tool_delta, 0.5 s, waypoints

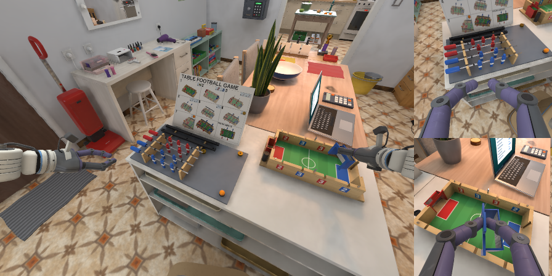R 498 449 389, 6 64 76, 100 0 -8, 0, tips 0 -5 145, 0 9 146. L -333 444 347, 51 64 57, 75 0 -66, 15, tips 0 16 146, 0 -16 146. Base. Head 7 45. Camera 652, 0 71 71, 100 0 0

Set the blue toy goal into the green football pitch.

R522627503471500523500t500524485i500463474 L500500500500500500499i500500500 B500500500
